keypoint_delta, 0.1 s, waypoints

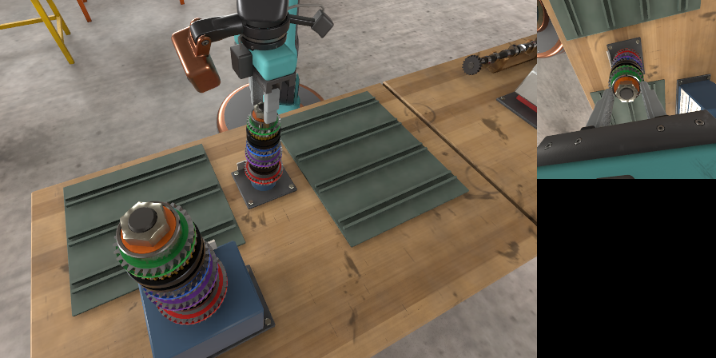R -4 333 388, 0 100 1, 45 1 -89, 42. Camera 559, 1 82 58, 100 -1 0

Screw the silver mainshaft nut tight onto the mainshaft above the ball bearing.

R500499500473501476526501526
